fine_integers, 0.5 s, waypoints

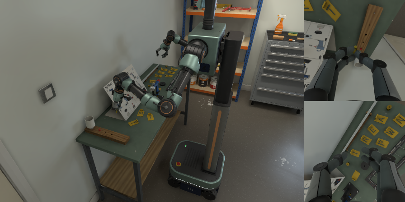R 513 -390 261, 48 -17 -86, -74 -60 -29, 33, tips 0 -26 145, 12 25 147, -12 24 147. L 504 415 210, 29 2 -96, -13 99 -2, 0, tips 0 9 145, 12 -8 147, -12 -4 146. Base. Camera -146 1271 979, 34 -75 -57, -92 -40 -3
51308,-38957,26136,-26289,13668,-7932,3320,0,-2571,14514,1151,2476,14653,-1152,2441,14684,50390,41470,20962,-1891,28403,-60,0,0,857,14535,1152,-795,14695,-1151,-385,14556,0,0,0

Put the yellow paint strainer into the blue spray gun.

51279,-39034,26197,-26290,13666,-7937,3364,0,-2581,14511,1151,2513,14669,-1152,2474,14606,45234,37273,27562,-196,29477,-1372,0,0,473,14380,1151,-250,14493,-1152,-404,14553,-3,29,1
